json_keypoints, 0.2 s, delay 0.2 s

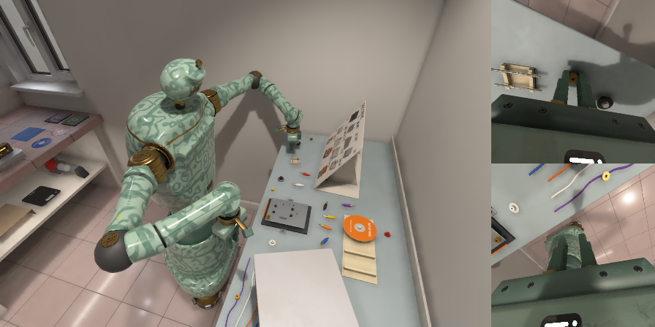R 388 -309 134, -1 0 -100, -31 -95 0, 21. L 459 392 15, 0 0 -100, -17 99 0, 15. Base. Camera 617 -753 857, -27 73 -63, 95 31 -5
{"right": {"points": [388.5, -309.2, 254.2, 394.0, -289.5, 134.2, 381.3, -328.3, 134.2]}, "left": {"points": [459.2, 392.1, 135.1, 456.4, 409.1, 15.1, 462.4, 374.9, 15.1]}, "base": [0.0, 0.0, 0.000]}

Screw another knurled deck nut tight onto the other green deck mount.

{"left": {"points": [458.5, 391.2, 147.6, 456.4, 405.0, 27.6, 461.3, 377.0, 27.6]}}
